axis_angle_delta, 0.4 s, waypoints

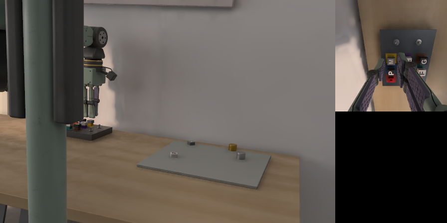R 849 231 792, 0 0 -100, -100 4 0, 25. Base. Camera -241 -390 1027, 94 30 -18, 32 -95 6

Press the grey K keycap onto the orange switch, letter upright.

position: -0.3 -15.9 1.0; rotation: -0.01 -0.02 -1.00 17.9
base: 0.0 0.0 0.0
